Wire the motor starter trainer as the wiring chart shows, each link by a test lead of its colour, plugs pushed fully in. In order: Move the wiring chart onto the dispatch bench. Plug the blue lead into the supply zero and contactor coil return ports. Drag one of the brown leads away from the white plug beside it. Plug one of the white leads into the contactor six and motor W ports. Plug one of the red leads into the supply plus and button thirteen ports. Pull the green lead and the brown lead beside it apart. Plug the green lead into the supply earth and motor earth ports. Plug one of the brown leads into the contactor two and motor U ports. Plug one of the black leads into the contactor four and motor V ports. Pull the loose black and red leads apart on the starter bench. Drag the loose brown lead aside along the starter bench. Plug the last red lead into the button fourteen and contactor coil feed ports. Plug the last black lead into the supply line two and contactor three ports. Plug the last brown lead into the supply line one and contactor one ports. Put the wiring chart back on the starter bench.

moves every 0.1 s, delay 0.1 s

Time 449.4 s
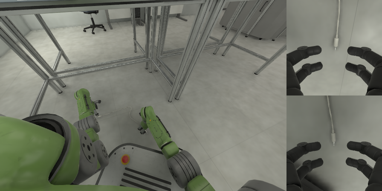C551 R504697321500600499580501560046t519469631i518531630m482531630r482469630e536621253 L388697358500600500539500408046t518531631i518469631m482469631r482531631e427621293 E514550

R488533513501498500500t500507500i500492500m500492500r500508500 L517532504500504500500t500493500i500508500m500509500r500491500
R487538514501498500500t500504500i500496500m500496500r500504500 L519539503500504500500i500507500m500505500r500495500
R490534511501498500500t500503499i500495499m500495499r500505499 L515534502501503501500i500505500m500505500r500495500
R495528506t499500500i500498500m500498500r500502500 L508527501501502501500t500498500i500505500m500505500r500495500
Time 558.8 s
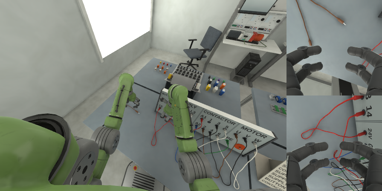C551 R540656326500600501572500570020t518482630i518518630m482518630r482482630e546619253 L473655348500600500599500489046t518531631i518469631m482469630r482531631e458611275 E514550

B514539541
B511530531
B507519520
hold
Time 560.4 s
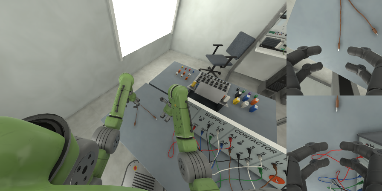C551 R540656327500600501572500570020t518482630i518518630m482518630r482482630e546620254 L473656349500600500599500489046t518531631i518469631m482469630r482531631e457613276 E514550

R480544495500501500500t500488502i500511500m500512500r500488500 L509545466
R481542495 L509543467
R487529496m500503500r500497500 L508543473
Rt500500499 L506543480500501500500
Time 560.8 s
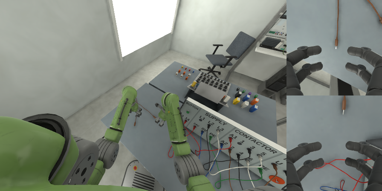C551 R533673325500600500572500569044t518469632i518529631m482530631r482470630e544632252 L477673337500600500599500489046t518531631i518469631m482469630r482531631e456621263 E514550

Ri500501500 L503530489
R501500499 L501514495
Re500500500 Le500510499
hold
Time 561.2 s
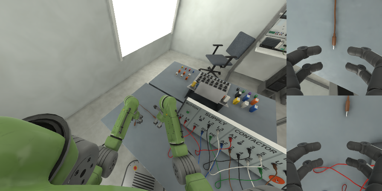C551 R532676325500600500572500569046t518469631i518531631m482531631r482469630e544636252 L479685332500600500599500488046t518531631i518469631m482469630r482531631e455626258 E514550

hold
R500498500500500500500
hold
L500504502t500495500i500504500m500504500r500496500
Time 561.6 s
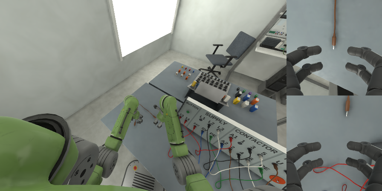C551 R532675325500600500572500569046t518469631i518531631m482531631r482469630e544635252 L479684332500600500599500488046t518531631i518469631m482469630r482531631e455628259 E514550

L501519510500501500500t500494500i500510500m500509500r500490500
L501533516t500495500i500505500m500505500r500495500
R500500499 L501538517501502500500t500497500i500505500m500505500r500495500
L501535514t500498500i500504500m500504500r500496500
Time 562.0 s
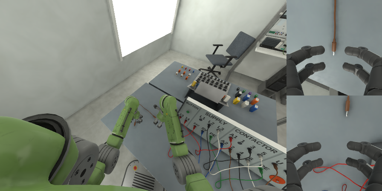C551 R532675325500600500572500569046t518469631i518531631m482531631r482469630e544635253 L479692336500600499599500488034t518526631i518476631m482476630r482525631e456630263 E514550

L501529507t500498500
L500522502t500497500
L500514499t500500499i500502499m500502499r500498499
L500509498t500501500i500501500m500500501r500499500
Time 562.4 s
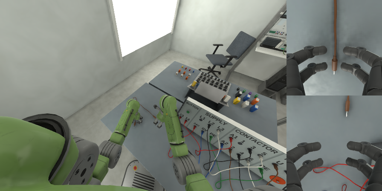C551 R532675325500600500572500569046t518469631i518531631m482531631r482469630e544635252 L479705339500600500599500486027t518523631i518479631m482479630r482521631e457634266 E514550

Lt500499499i500502499m500502499r500498499
Lt500495498i500507497m500507497r500493497
Lt500494498i500508497m500509497r500492497
L500500500i500505498m500505498r500495498
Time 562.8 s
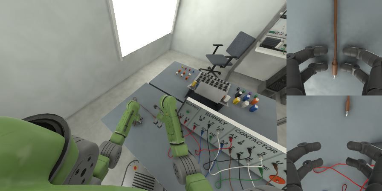C551 R532675325500600500572500569046t518469631i518531631m482531631r482469630e544635252 L479707339500600500599500486023t518521629i518482629m482482629r482518629e457635266 E514550

Lt500499502i500500503m500500503r500500503
L500500499t500498502i500502503m500497503r500503503
Lt500497502
Lt500495501i500503501
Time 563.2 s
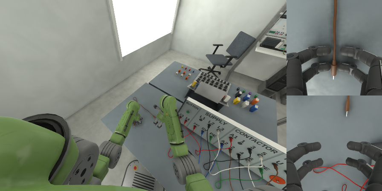C551 R532675325500600500572500569046t518469631i518531631m482531631r482469630e544635252 L479707340500600501599500486014t518517630i518487630m482486630r482514630e457635266 E514550

L500502499t500495501
Lt500499499i500503498m500503499r500497499
Lt500496497i500508495m500510496r500490496
Lt500493495i500513492m500515493r500485493
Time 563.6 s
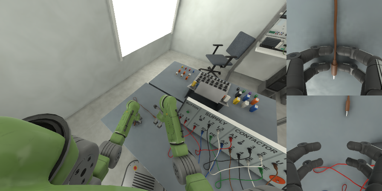C551 R532675325500600500572500569046t518469631i518531631m482531631r482469630e544635252 L479707340500600501599500486005t518511630i518490630m482485630r482515630e457635266 E514550

Li500511494
Lt500494497i500510495m500513494r500487494
L500498498
R501499498 L500494498i500510495
L500486499t500493497i500511494m500513493r500486493
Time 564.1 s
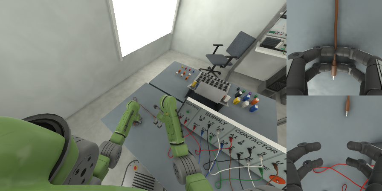C551 R532675325500600500572500569046t518469631i518531631m482531631r482469630e544635252 L479707339500600500599500486000t518509628i518494628m482489629r482512629e457635266 E514550

L500477499m500514493
R500501502 L500468504
R498503507 L500461512t500493496
R496505513 L499466518i500512493
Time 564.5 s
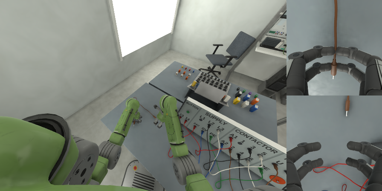C551 R532675325500600500572500569046t518469631i518531631m482531631r482469630e544635252 L479698340500600501599500486000t518509629i518494629m482489630r482512629e457632266 E514550

R495506517 L499478520499499500500
R495507518 L498486519
R494507518 L498488519t500492496
R494506517 L499488518
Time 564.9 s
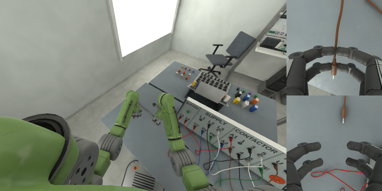C551 R530678332500600500572500569046t518469631i518531631m482531631r482469630e542638259 L479688348500600500599500487000t518509629i518495629m482489630r482512629e458627273 E514550

R495505515 L499487519
R497503509 L498485523501499500500m500515492r500485492
R499500503e499501504 L498482527e504492528
L499481528500499500500e504490530
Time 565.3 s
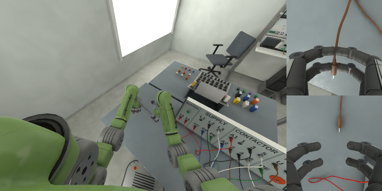C551 R528681339500600500572500569046t518469631i518531631m482531631r482469630e541641266 L478683357500600500599500488000t518508629i518495628m482489630r482512629e460624282 E514550

L499487519
L500494507
hold
R500499498
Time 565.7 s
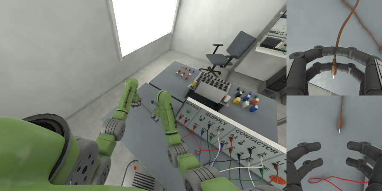C551 R528681338500600500572500569046t518469631i518531631m482531631r482469630e541641265 L477678365500600499599500488000t518508629i518495628m482489630r482512630e461621290 E514550

hold
hold
hold
R500499499
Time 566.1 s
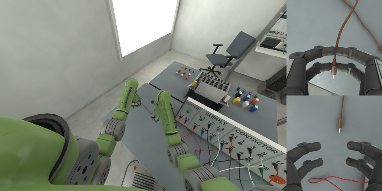C551 R528680339500600500572500569046t518469631i518531631m482531631r482469630e541641266 L477678365500600500599500488000t518508629i518495628m482489630r482512630e461621290 E514550

R499499499 L500499499
hold
hold
hold
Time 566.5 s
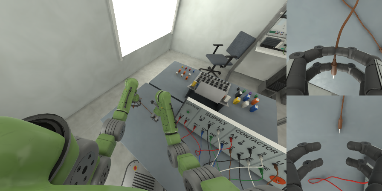C551 R527680339500600500572500569046t518469631i518531631m482531631r482469630e541641266 L477678365500600500599500488000t518508629i518495628m482489630r482512630e461621290 E514550

R500501500500484500500t500503500i500496500m500496500r500504500
R499503502500468500500t500509500i500490500m500490500r500510500
R498504503500460500500t500501499i500497499m500497499r500503499
R498503503500459500500t500503498i500493498m500493498r500507498
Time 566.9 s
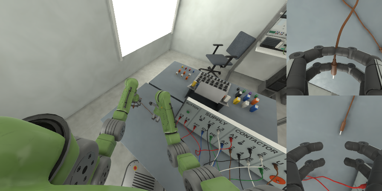C551 R527681339500600500549500587035t518474631i518525631m482525631r482475630e541640266 L477678365500600500599500488000t518508629i518495628m482489630r482512630e461621290 E514550

R498503502500459500500t500502500i500496500m500496500r500503500
R499503502500460500500r500504501
R499503502500460500500t500503501
R499503503501459500500t500501500i500498500m500498500r500501500
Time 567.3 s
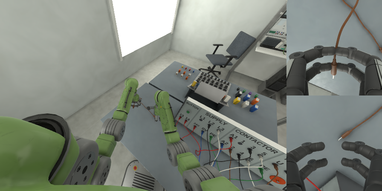C551 R526683341500600500492500600029t518476631i518521630m482521630r482479630e540639267 L477678365500600500599500488000t518508629i518495628m482489630r482512630e461621290 E514550

R499504503501459500500t500504498i500492497m500492497r500507497
R499504502500459500500t500501500i500499500m500499500r500501500
R499503502500460500500t500501500i500502501m500502501r500499501
R499503503500459500500
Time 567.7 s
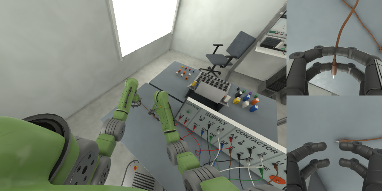C551 R526685342500600500437500578022t518479630i518517629m482517629r482482629e540639268 L477678365500600500599500488000t518508629i518495628m482489630r482512630e461621290 E514550

R498503502500460500500r500498501
R498503502500459500500
R499504502500459500500
R499503503500459500500
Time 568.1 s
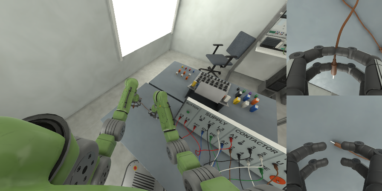C551 R525687344500600500404500529025t518479630i518520630m482520630r482480631e540638269 L477678365500600500599500488000t518508629i518495628m482489630r482512630e461621290 E514550

R499503503500460500500
R498503503500460500500
R499504502500460500500
R499503502500462500500
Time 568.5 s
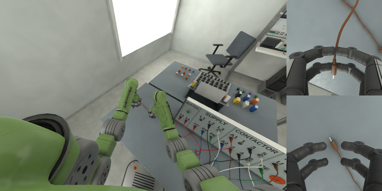C551 R524688346500600500404500471025t518479630i518520630m482520630r482480631e539636270 L477678365500600500599500488000t518508629i518495628m482489630r482512630e461621290 E514550

R499501501501475500500
R500500499
R501500498500499500500
hold
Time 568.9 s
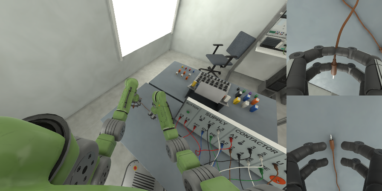C551 R524689346500600500417501444025t518479630i518520630m482520630r482480631e539636271 L477678365500600500599500488000t518508629i518495628m482489630r482512630e461621290 E514550

hold
R500501500500484500500
R499503502500467500500
R498504503500460500500
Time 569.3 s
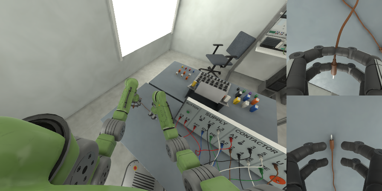C551 R524690347501600500426500433025t518479630i518520630m482520630r482480631e539636271 L477678365500600500599500488000t518508629i518495628m482489630r482512630e461621290 E514550

R498503502500459500500
R499503502500459500500
R499503502500459501500
R499503502500459501500
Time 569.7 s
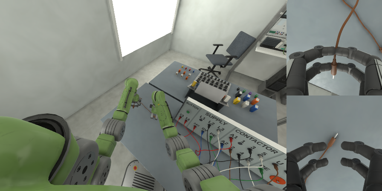C551 R523692348501600500477500403025t518479630i518520630m482520630r482480631e538634272 L477678365500600500599500488000t518508629i518495628m482489630r482512630e461621290 E514550

R499503503501459500500
R498503503501459500500
R498503503500460500500
R499503503500460500500
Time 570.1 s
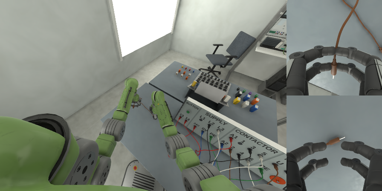C551 R522693350500600500535500406025t518479630i518520630m482520630r482480631e538633274 L477678365500600500599500488000t518508629i518495628m482489630r482512630e461621290 E514550

R499504502500459500500
R499504501500459500500
R499503502501459500500
R499503503501460500500
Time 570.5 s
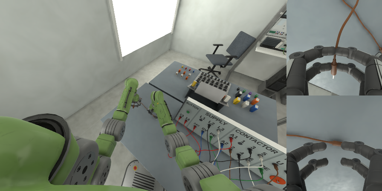C551 R522695351501600500582499442025t518479630i518520630m482520630r482480631e538631275 L477678365500600500599500488000t518508629i518496628m482489630r482512630e461621289 E514550

R498503503500459500500
R498503503500459500500
R499503502500459500500
R499504501500459500500
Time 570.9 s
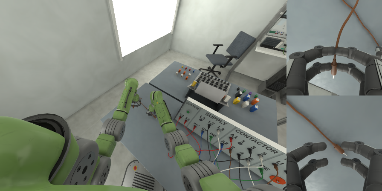C551 R521697353501600500600499498025t518479630i518520630m482520630r482480631e537629277 L477678365500600500599500488000t518508629i518496628m482489630r482512630e461621290 E514550

R499503502500461501500
R500502500500475501500
hold
R500500499500499500500
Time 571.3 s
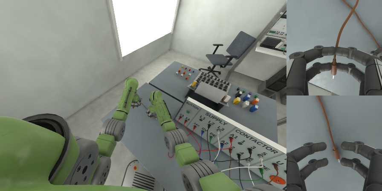C551 R520698354500600500591500542025t518479630i518520630m482520630r482480631e537628278 L477678365500600500599500488000t518508629i518496628m482489630r482512630e461621289 E514550

R500499499
hold
R501500499500498500500
R500503500500486500500
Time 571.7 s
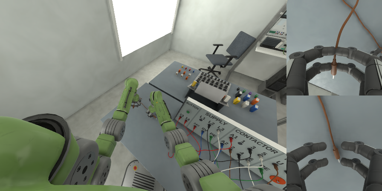C551 R520698354500600500591500542025t518479630i518520630m482520630r482480631e537628278 L477678365500600500599500488000t518508629i518496628m482489630r482512630e461621289 E514550

R499507501500476500500
R499514501501481500500
R500518500501492500500
R500516499
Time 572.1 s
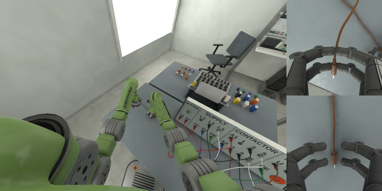C551 R520703355500600500578500563025t518479630i518520630m482520630r482480631e536627280 L477678365500600500599500488000t518508629i518496628m482489630r482512630e461621290 E514550

R501511499
hold
hold
hold
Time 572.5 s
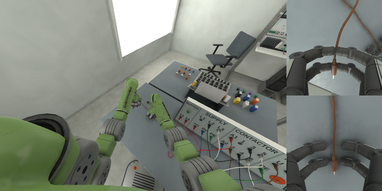C551 R520706355500600500578499563025t518479630i518520630m482520630r482480630e536628281 L477678365500600500599500488000t518508629i518496628m482489630r482512630e461621290 E514550

Rt500500501
Rt500504501i500498501m500498501r500502501
Rt500506500i500492500m500495500r500508500
Ri500495500r500505500
Rt500503500i500495500m500495500r500505500
Rt500502500i500495500m500495500r500504500
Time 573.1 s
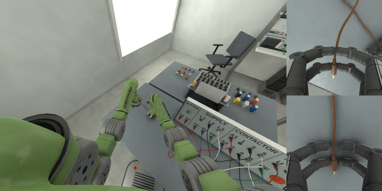C551 R520706355500600501578499563014t518484630i518515630m482516630r482485630e536628281 L477678365500600500599500488000t518508629i518496628m482489630r482512630e461621290 E514550

Rt500502500m500495500
Rt500503500m500500501r500499500
Rt500499500m500499500r500501500
Rt500503498i500494497m500493497r500507497
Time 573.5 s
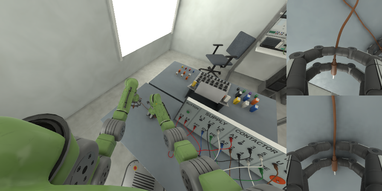C551 R520706355500600501578499563007t518487630i518510630m482513631r482487630e536628281 L477678365500600500599500488000t518508629i518496628m482489630r482512630e461621290 E514550

Rt500506496i500489494m500488494r500513494
R501497497t500508496i500487492m500485492r500515492
R500489497t500507497m500485492r500515492
R500473498m500485492r500515492
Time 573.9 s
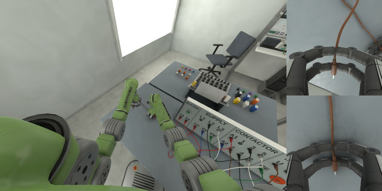C551 R520706355500600500578499563000t518491628i518505628m482512630r482488630e536628280 L477678365500600500599500488000t518508629i518496628m482489630r482512630e461621290 E514550

R499461498500502500500i500490494 L498498498500502500500
R496463494500514500500m500484492r500516492 L486494494501516500500
R493471490499528500500t500505498 L472489490501531500500
R491477487499537500500 L464486488500539500500
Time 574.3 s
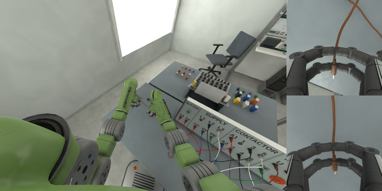C551 R519694354500600501582499557000t518492628i518504628m482511630r482489630e536627277 L475677364500600500598500480000t518508629i518496628m482489630r482512630e460621288 E514550

R490481486500540500500t500506497i500490494r500517491 L463486488500541501500
R490484486500540500500 L463486489500541501500
R491484487499540500500m500483491 L463486489499541501500e489505495
R491484487499540500500e498501500 L464486489499541501500e489505497
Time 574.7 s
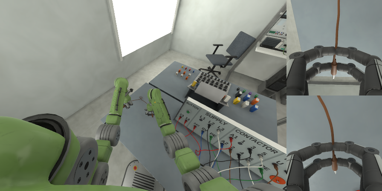C551 R515686349500600501600500505000t518493628i518504628m482511631r482489631e535629274 L460671360500600501571501429000t518508629i518496628m482489630r482512630e455623284 E514550

R490484486500540500500e498499499 L464487488499541501500e489504497
R490483486500540500500m500483490 L464486488499541500500e489498496
R490484485500541500500e496503494 L463486488500541500500e490490496
R490484486500540500500e496505496 L464486488500541501500e490486495
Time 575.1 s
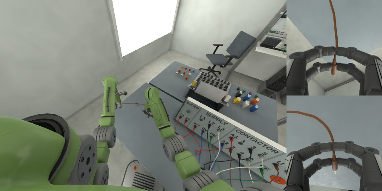C551 R511679344500600500586500449000t518493628i518504628m482511631r482489631e534629270 L444665355500600500519500402000t518508629i518496628m482489630r482512630e450624281 E514550

R490485486500540500500 L464486488500541501500e491488497
R490484486499540500500e497500499 L464486489500541501500e490486498
R490484486499541500500e496500498 L464486488499541501500e490488498
R490484486500540500500 L464486488500542501500e490491500
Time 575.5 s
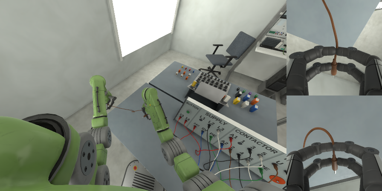C551 R506673338500600501543500410000t518493628i518504628m482511631r482489631e533631268 L429661352501600501461501408000t518507629i518496628m482489630r482512630e446620279 E514550

R490484486500540500500e497500498 L464485488500542501500e489494501
R491484486500540500500e497501500 L464485488500541501500e488494503
R490484486499540500500 L464486488500541501500
R490484486499540500500 L464486488500541501500
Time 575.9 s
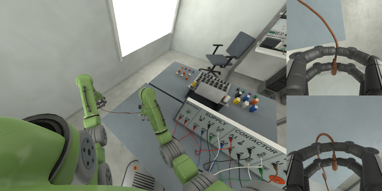C551 R502667333500600501486501401000t518493628i518504628m482511631r482489631e531632266 L414655347500600501416501446000t518507629i518496628m482489630r482512630e441617279 E514550

R491485487500537500500 L467487489500538501500
R495490491500524500500 L479491493500524501500
L493496496500509501500
hold
